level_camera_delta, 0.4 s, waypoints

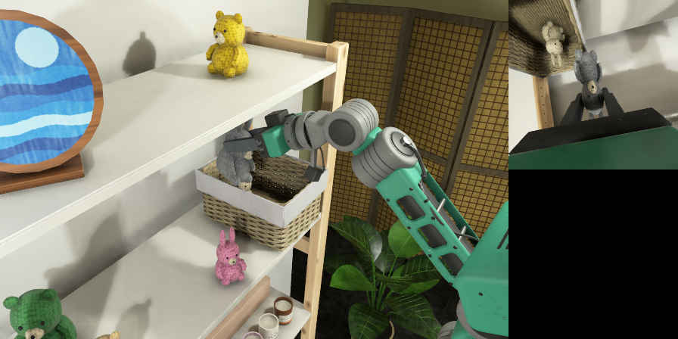R -35 394 762, -75 40 53, -58 0 -81, 41. Camera 2010, 0 52 86, 100 0 0

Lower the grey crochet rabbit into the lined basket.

R539515543496514494498
